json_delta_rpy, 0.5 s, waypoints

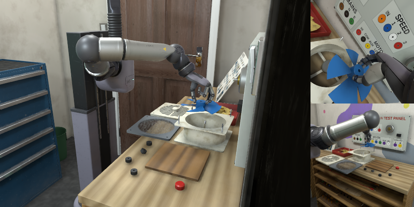R 521 -157 177, 4 0 -100, 99 16 4, 31, tips 13 18 104, 20 61 105, 5 61 105, -9 36 47. Base. Camera 717 -1015 463, -39 86 -33, 91 41 0

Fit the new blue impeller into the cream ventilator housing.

{"arm": {"position": {"x": 9.1, "y": 62.3, "z": -38.3}, "rotation": {"roll": 0.2, "pitch": -0.2, "yaw": 0.1}, "grip": 0.20, "thumb": {"thumb_x": 1.9, "thumb_y": 18.7, "thumb_z": -5.2}, "index": {"index_x": -1.4, "index_y": -10.4, "index_z": -2.1}, "middle": {"middle_x": 0.2, "middle_y": -9.5, "middle_z": -2.6}, "ring": {"ring_x": 0.0, "ring_y": -0.4, "ring_z": 0.7}}, "base": {"forward": 0.0, "left": 0.1, "turn_left": 0.0}}
